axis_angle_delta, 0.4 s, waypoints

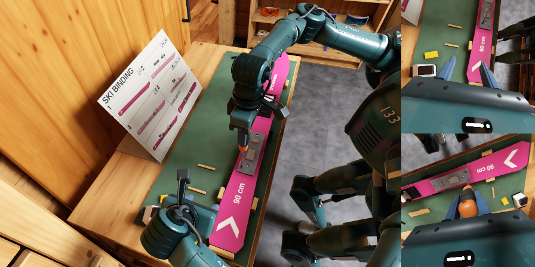R 413 117 217, -1 1 -100, 7 100 1, 33. L 462 316 168, -2 -62 -79, -100 4 0, 56. Base. Camera 338 536 745, 28 -57 -77, -93 -36 -7

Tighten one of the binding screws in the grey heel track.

right position: 0.1 0.1 -0.3; rotation: -0.02 0.01 -1.00 19.9; gripper: 0.0
left position: 0.0 0.0 0.0
base: 0.0 0.0 0.0
